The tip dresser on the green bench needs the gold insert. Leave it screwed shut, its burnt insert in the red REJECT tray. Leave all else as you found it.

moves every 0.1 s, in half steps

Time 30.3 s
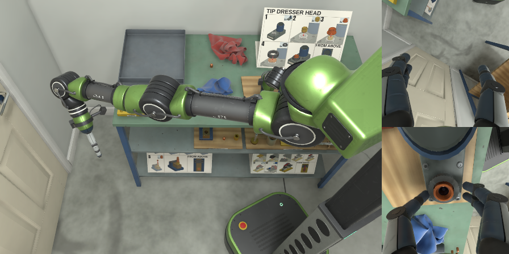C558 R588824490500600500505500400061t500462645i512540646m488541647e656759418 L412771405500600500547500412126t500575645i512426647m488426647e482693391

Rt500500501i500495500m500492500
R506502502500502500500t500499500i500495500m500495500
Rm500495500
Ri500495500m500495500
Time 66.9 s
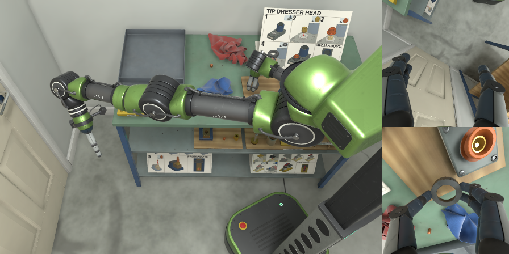C558 R577821509500600500468500405049t500467645i512534646m488534647e636752436 L412771406500600500547500412126t500575645i512426647m488426647e482693391

R523442472500448500500
R526450464500446500500
R529460457500446500500
R533472450499446502500
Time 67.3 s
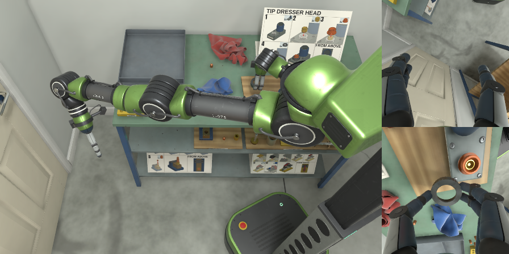C558 R580814505501600500496500400049t500467645i512534646m488534647e644756429 L412771406500600500547500412126t500575645i512426647m488426647e482693391

R536484447499446502500
R537496445499446502500
R536508447502446501500
R533516450502450501500
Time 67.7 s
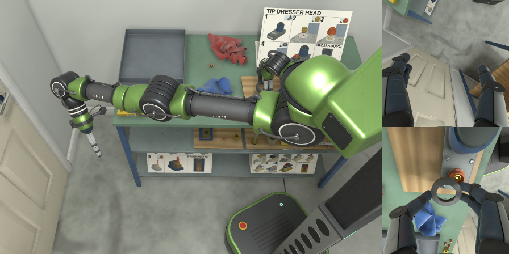C558 R585812497500600500524500403049t500467645i512534646m488534647e654758421 L412771406500600500547500412126t500575645i512426647m488426647e482693391

R528520461502458501500
R521520471500468500500
R513516482499480502500t500517496m500485497
hold
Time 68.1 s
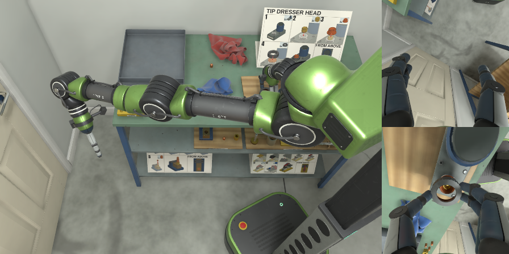C558 R588815491500600500543500410049t500467645i512534646m488534647e660759416 L412771405500600500547500412126t500575645i512426647m488426647e482693392

hold
R504500498500498500500t500518496
hold
hold
R504502498
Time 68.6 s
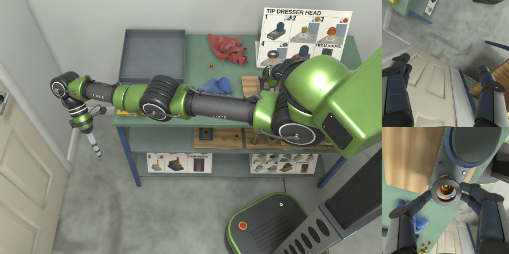C558 R589816491500600500545500411049t500467645i512534646m488534647e660759416 L412771406500600500547500412126t500575645i512426647m488426647e482693392

R503506500
R503516500
R503522500
R503526500
